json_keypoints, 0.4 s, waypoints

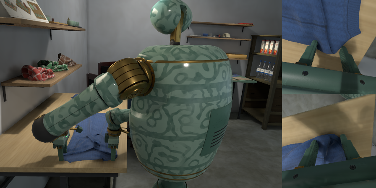R 326 41 815, 6 -4 -100, -70 71 -8, 50. L 496 221 816, 7 -6 -100, -71 70 -9, 50. Base. Camera -397 689 1397, 63 -73 -26, -75 -66 5
{"right": {"points": [318.0, 46.1, 935.0, 350.1, 16.0, 818.0, 301.2, 65.8, 812.7]}, "left": {"points": [487.6, 228.9, 935.4, 470.5, 245.8, 812.6, 520.6, 196.7, 819.1]}, "base": [0.0, 0.0, 0.000]}

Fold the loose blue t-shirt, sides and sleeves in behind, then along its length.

{"right": {"points": [317.5, 47.4, 932.2, 345.8, 20.3, 815.6, 307.9, 58.7, 810.1]}, "left": {"points": [486.6, 229.7, 932.3, 477.9, 238.7, 810.0, 515.9, 201.3, 816.3]}, "base": [0.0, 0.1, 0.000]}
